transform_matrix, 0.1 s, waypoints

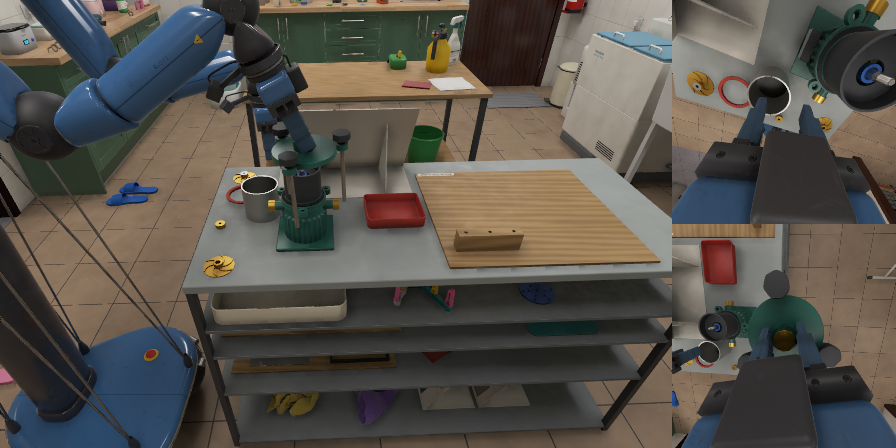R 671 -72 387, 38 10 -92, 24 -97 0, 36. L 555 244 211, 2 1 -100, 23 -97 0, 48. Base. Camera 729 -718 682, -1 80 -59, 100 0 -1
right matrix: 0.893 0.242 0.380 0.671 0.221 -0.970 0.099 -0.072 0.392 -0.004 -0.920 0.387; gripper: 0.036
left matrix: 0.974 0.227 0.019 0.555 0.227 -0.974 0.007 0.244 0.020 -0.002 -1.000 0.211; gripper: 0.048
base: 0.000 0.000 0.000

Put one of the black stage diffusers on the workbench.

right matrix: 0.892 0.242 0.381 0.670 0.221 -0.970 0.100 -0.072 0.394 -0.005 -0.919 0.389; gripper: 0.000
left matrix: 0.999 -0.043 -0.002 0.630 -0.043 -0.999 -0.002 0.173 -0.002 0.002 -1.000 0.252
